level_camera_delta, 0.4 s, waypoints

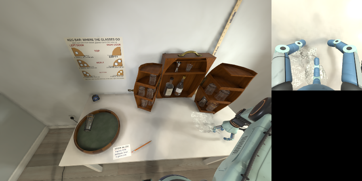R 692 759 310, 0 100 1, -76 0 -65, 69, tips 0 -43 147, 37 21 146, -37 21 146. Base. Head -3 43. Camera 784, 0 68 73, 100 0 0

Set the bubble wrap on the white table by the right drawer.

R512351467500456499505t500498500i502501500m498502500 B500500500
